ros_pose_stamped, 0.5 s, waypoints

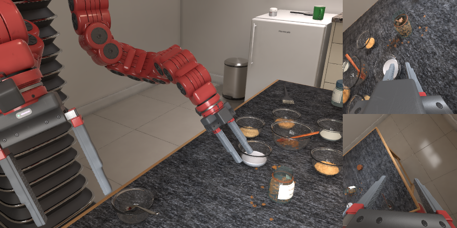R 683 -357 1007, 43 6 -90, -53 -79 -30, 80. L 684 163 821, 63 10 -77, -27 -90 -34, 30. Camera 1006 -560 1296, -55 72 -42, 79 61 -1
right_pose: {position: {x: 0.6834, y: -0.3570, z: 1.0068}, orientation: {x: -0.925, y: 0.308, z: -0.198, w: 0.098}}
right_gripper: {position: 0.0800}
left_pose: {position: {x: 0.6838, y: 0.1629, z: 0.8212}, orientation: {x: -0.923, y: 0.189, z: -0.314, w: 0.120}}
left_gripper: {position: 0.0303}

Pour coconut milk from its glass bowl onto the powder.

right_pose: {position: {x: 0.6830, y: -0.3574, z: 1.0063}, orientation: {x: -0.925, y: 0.308, z: -0.198, w: 0.098}}
left_pose: {position: {x: 0.6870, y: 0.1652, z: 0.8152}, orientation: {x: -0.922, y: 0.188, z: -0.315, w: 0.122}}
left_gripper: {position: 0.0003}
